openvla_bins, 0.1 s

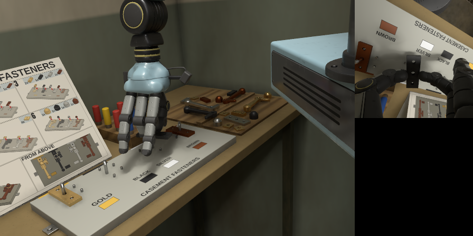R -59 37 834, 6 96 27, -35 27 -90, 22, tips 0 -25 159, 30 102 174, 0 20 161, -30 95 176. Base. Camera 401, -11 -93 -35

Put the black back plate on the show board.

112 133 119 130 140 133 12 128 128 128 128 128 128 128 128 128 128 128 128 128 128 128
